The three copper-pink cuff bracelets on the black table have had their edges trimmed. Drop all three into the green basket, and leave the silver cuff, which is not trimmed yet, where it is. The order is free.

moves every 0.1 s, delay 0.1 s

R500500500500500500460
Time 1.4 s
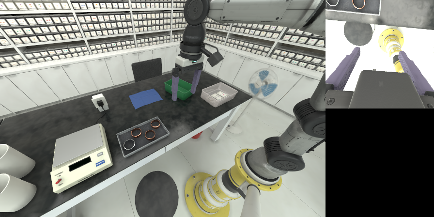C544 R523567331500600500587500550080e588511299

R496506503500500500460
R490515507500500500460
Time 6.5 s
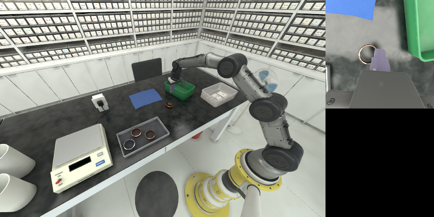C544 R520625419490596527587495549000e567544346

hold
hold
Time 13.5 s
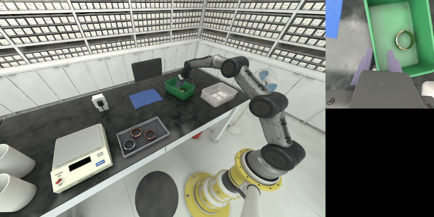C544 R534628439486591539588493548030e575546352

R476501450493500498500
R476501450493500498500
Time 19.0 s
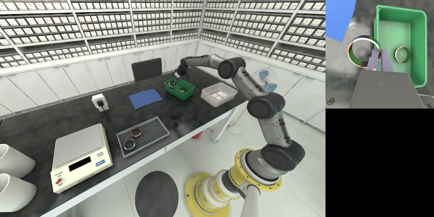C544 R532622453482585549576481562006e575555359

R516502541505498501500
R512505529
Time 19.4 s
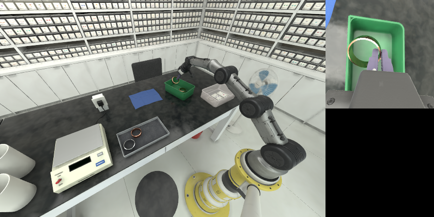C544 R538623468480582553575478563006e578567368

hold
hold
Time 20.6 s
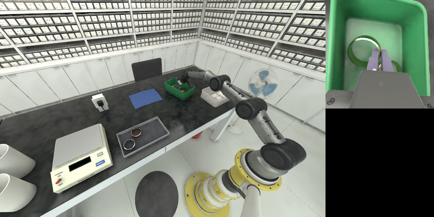C544 R538647469480582554575478562010e577577370

hold
hold
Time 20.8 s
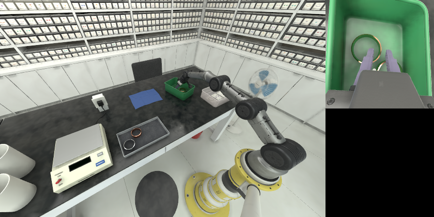C544 R538648469480582554575478562030e577577370

hold
hold
R500489500
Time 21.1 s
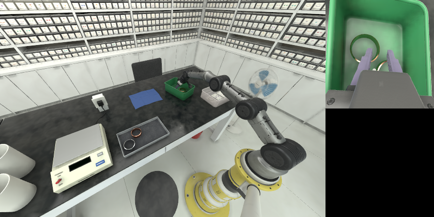C544 R538647469480582554575478562030e577577370

R500476500
R498464497
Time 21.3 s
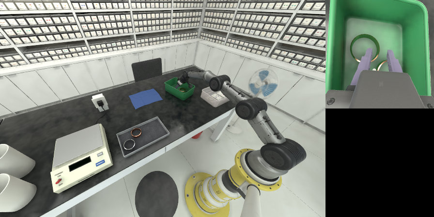C544 R538644469480582554575478562030e577574370

R495460491
R486465479
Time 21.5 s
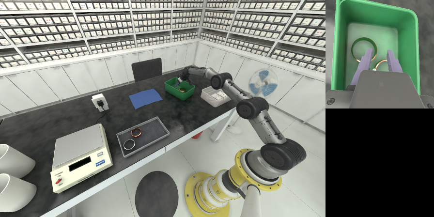C544 R538636468480582554575478562030e577568368

R478478465
R473490457497500499500
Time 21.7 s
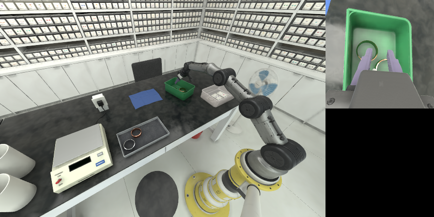C544 R534629462479582554575478562030e575560362

R472498454495501499500
R473502453494501498500
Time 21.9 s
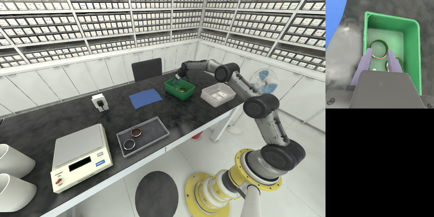C544 R527627453480583552575479563030e572554357

R473501454493501497500
R472501454492501497500
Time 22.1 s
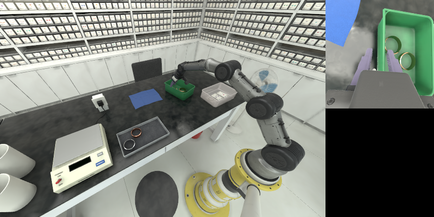C544 R521628442482586548575480563030e568551352

R472501454492501498500
R473501453492500498500
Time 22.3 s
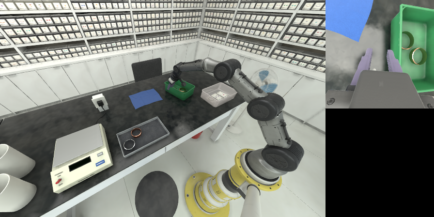C544 R515628432484589543575482563030e565549348

R473501453492500497500
R472501454492501497500
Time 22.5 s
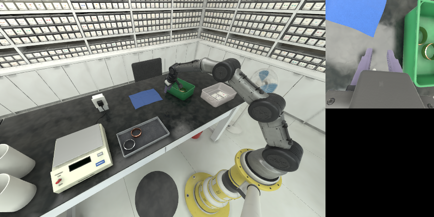C544 R509628422486591538575485564030e561548344

R472501454493501497500
R472501453493501498500
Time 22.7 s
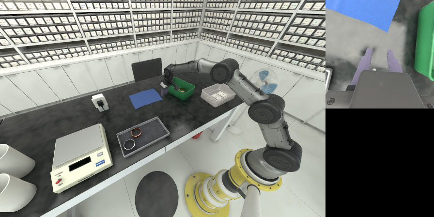C544 R503628412488594533575487564030e557547340

R473500453492501498500
R473500454492500498500
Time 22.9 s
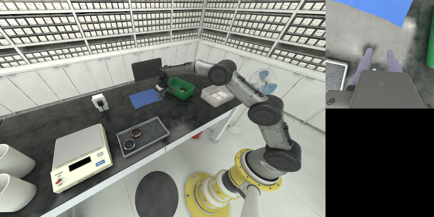C544 R496628401490595528576489564030e554547336

R473501454492500497500
R472501454492501497500
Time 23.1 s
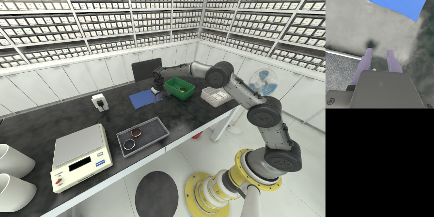C544 R490628391492597522575491565030e550549333

R472501453493501498500
R472502453493501498500
